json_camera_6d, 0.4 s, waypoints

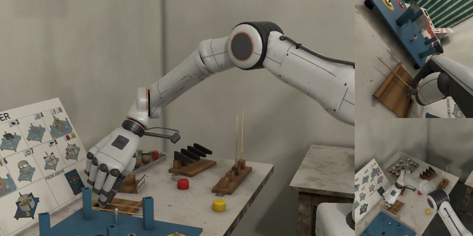R -192 221 1324, -33 89 31, -35 18 -92, 0, tips 21 53 177, 23 81 178, 9 62 94, -14 58 83, -30 58 75. Base. Camera 522, 0 -98 -21
{"arm": {"position": [-0.192, 0.221, 1.324], "rotation": [0.877, 0.407, -0.257, -0.354, 0.184, -0.917], "gripper": 0.000, "thumb": [0.021, 0.053, 0.177], "index": [0.023, 0.081, 0.178], "middle": [0.009, 0.062, 0.094], "ring": [-0.014, 0.058, 0.083], "little": [-0.030, 0.058, 0.075]}, "base": [0.000, 0.000, 0.000]}

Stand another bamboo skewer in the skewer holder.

{"arm": {"position": [-0.190, 0.187, 1.318], "rotation": [0.854, 0.419, -0.307, -0.395, 0.138, -0.909], "gripper": 0.000, "thumb": [0.023, 0.058, 0.176], "index": [0.024, 0.076, 0.177], "middle": [0.009, 0.063, 0.095], "ring": [-0.014, 0.059, 0.084], "little": [-0.030, 0.057, 0.077]}, "base": [0.000, 0.000, 0.000]}
